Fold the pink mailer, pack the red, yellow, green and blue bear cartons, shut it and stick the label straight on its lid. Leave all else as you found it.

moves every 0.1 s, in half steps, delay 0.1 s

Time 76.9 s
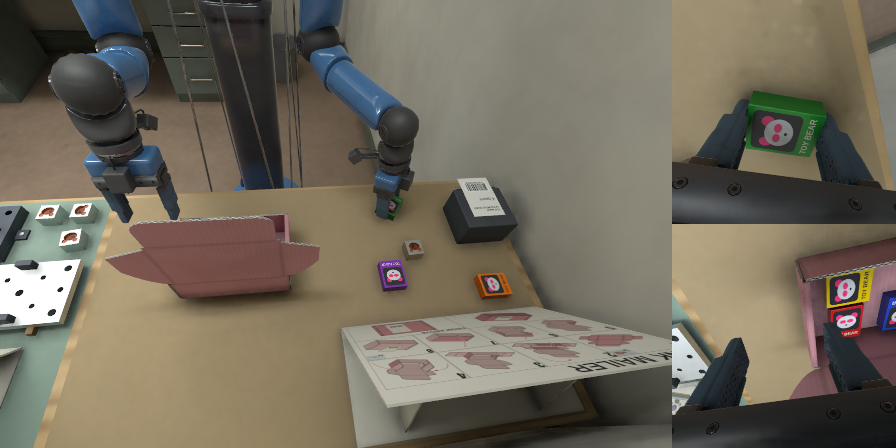C555 R423624332503598478599499511071e397594415 L545654369512599494547499588061e497593441

R411486490496500500500
R416488492496500500500
R448494494
R482498497
hold
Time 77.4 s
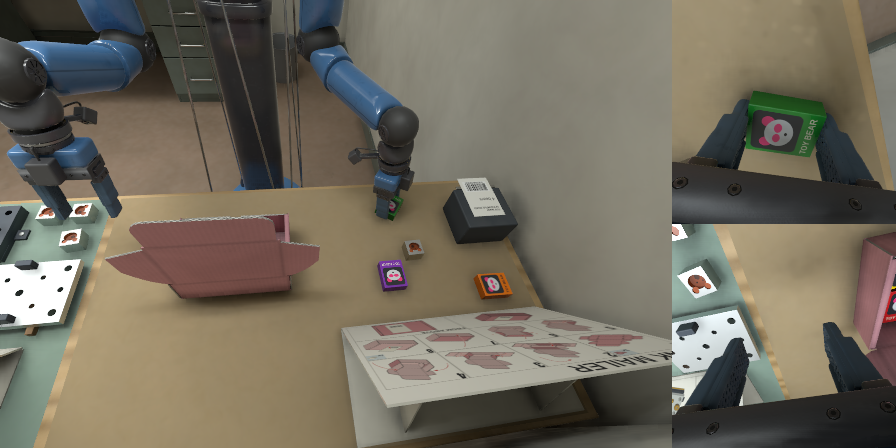C555 R402621330504597474599499512071e397594419 L545654369512599494547499588061e497593441

hold
hold
hold
L497458499500502500500
L492418498500504500500
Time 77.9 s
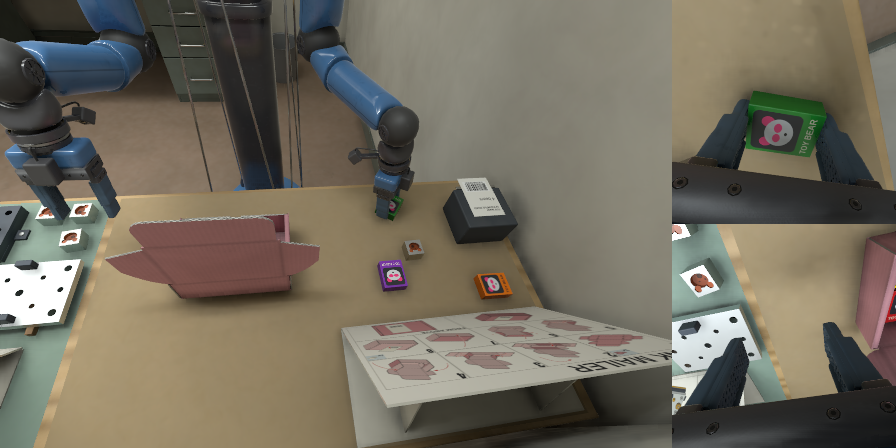C555 R401621329503597474599500512071e397594418 L545654369512599494547499588061e497593441

L470414497500516500500
L446428495500528500500
L423450492500532500500
L409470489501532502500
L407480488501534502500
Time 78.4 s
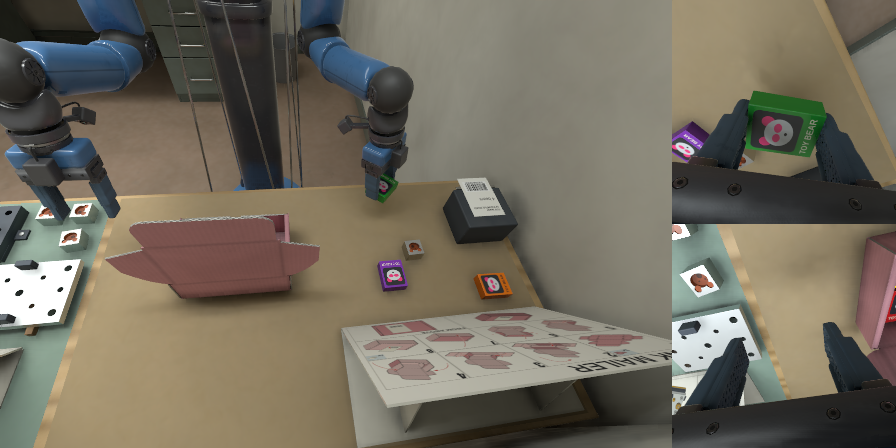C555 R402621329503597474599500512071e397594418 L534635368511599492562499578061e497593445

L404482487500534500500
L404486480498532501500
L406490472499532503500
L411494460501534502500
R500500500 L415498451501534502500
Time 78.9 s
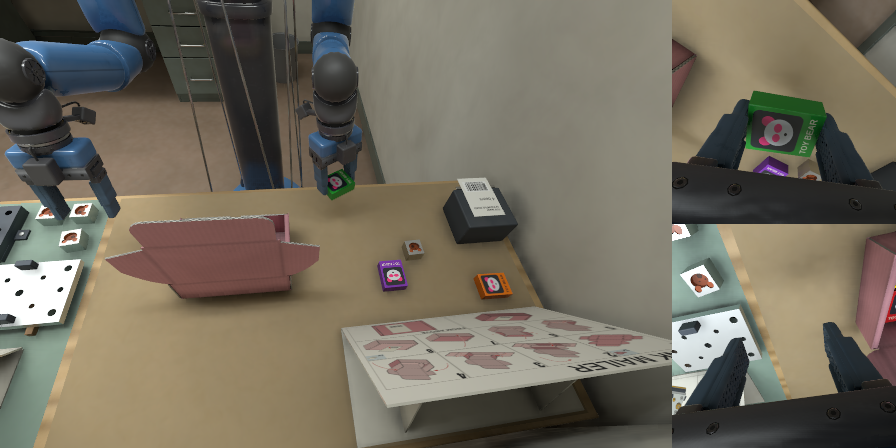C555 R402621329503597474599500512071e397594418 L508630363509599488583499555061e504592447

L418500444501532502500
L419502441501532502500
L420504440499534503500
L420502440499532503500
L421502442498526501500
